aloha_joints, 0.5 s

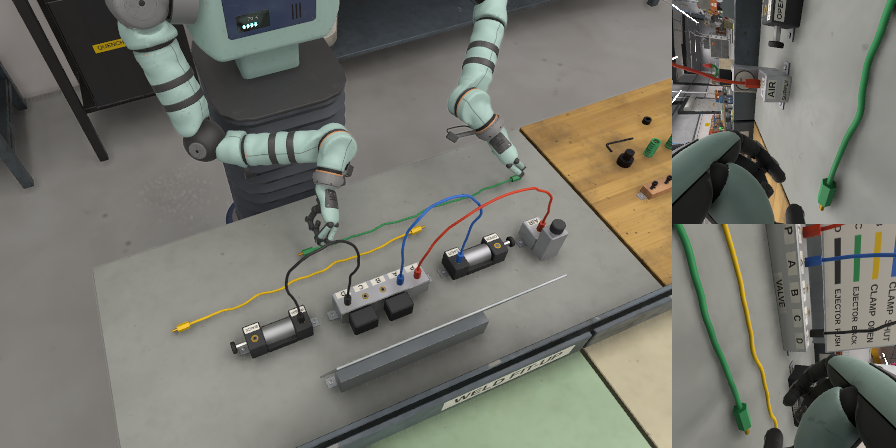R joints 26 -1 -53 88 9 -131 84, 402 -45 50, 1 -61 -79, 100 1 0, 14, tips 14 21 91, 14 59 92, 6 36 63. L joints 10 70 -42 111 20 -79 76, 394 471 50, -1 61 -79, -100 -2 -1, 14, tips 14 -21 91, 15 -58 92, 5 -37 62. Torso joints 245. Base. Camera 1047 -221 969, -57 20 -80, 37 93 -2
[0.179, 1.225, -0.737, 1.935, 0.347, -1.386, 1.334, 0.18, 0.014, -0.021, 0.091, 0.015, -0.058, 0.092, 0.005, -0.037, 0.062, 0.455, -0.024, -0.921, 1.543, 0.162, -2.280, 1.467, 0.18, 0.014, 0.021, 0.091, 0.014, 0.059, 0.092, 0.006, 0.036, 0.063, 0.245, 0.000, 0.000, 0.000]

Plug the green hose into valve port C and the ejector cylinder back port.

[0.184, 1.215, -0.750, 1.923, 0.332, -1.393, 1.321, 0.17, 0.014, -0.021, 0.091, 0.014, -0.058, 0.092, 0.005, -0.036, 0.062, 0.464, -0.027, -0.931, 1.520, 0.166, -2.286, 1.470, 0.17, 0.014, 0.021, 0.091, 0.014, 0.059, 0.091, 0.006, 0.036, 0.062, 0.245, 0.000, 0.000, 0.000]
